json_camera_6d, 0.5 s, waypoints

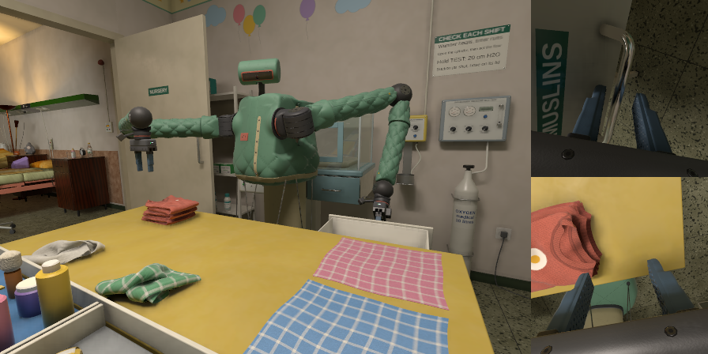R -502 -35 1120, 2 99 16, -87 -6 49, 59. L 475 236 1139, -30 85 -43, 40 52 75, 30. Base. Camera 1143, -2 -99 -16
{"right": {"position": [-0.502, -0.035, 1.120], "rotation": [-0.497, 0.144, -0.856, -0.867, -0.062, 0.494], "gripper": 0.059}, "left": {"position": [0.475, 0.236, 1.139], "rotation": [-0.866, -0.055, 0.497, 0.399, 0.521, 0.754], "gripper": 0.030}, "base": [0.000, 0.000, 0.000]}

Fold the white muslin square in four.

{"right": {"position": [-0.502, -0.035, 1.120], "rotation": [-0.497, 0.144, -0.856, -0.867, -0.062, 0.494], "gripper": 0.059}, "left": {"position": [0.483, 0.181, 1.144], "rotation": [-0.866, -0.059, 0.496, 0.399, 0.514, 0.759], "gripper": 0.033}, "base": [0.000, 0.000, 0.000]}
